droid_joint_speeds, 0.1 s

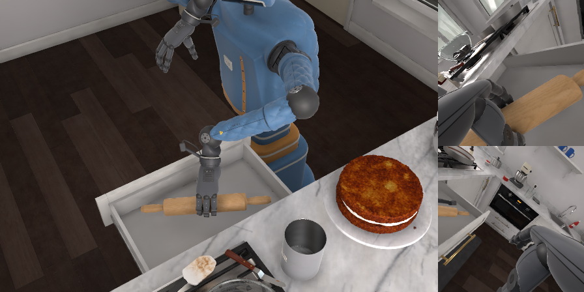R joints 132 3 -77 102 -93 106 -84, 423 27 365, 1 0 -100, 100 -1 1, 96, tips 17 -13 122, 29 106 123, 6 107 125, -18 107 121. L joints -44 125 34 110 60 -70 117, 562 405 101, 5 3 -100, -56 -83 -5, 49, tips 17 -12 124, 26 -78 125, 6 -78 124, -15 -79 121. Torso joints 245. Camera 961 1184 1291, -35 -59 -73, -85 53 -2

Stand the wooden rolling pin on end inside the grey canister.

[0.00, 0.00, 0.00, 0.00, 0.00, 0.00, 0.00, 0.00, 0.000, 0.000, 0.000, 0.000, 0.000, 0.000, 0.000, 0.000, 0.000, 0.000, 0.000, 0.000, 0.33, 0.23, 0.06, -0.20, 0.59, -0.42, -0.63, 0.64, 0.000, 0.000, 0.000, 0.000, 0.000, 0.000, 0.000, 0.000, 0.000, 0.000, 0.000, 0.000, 0.000]
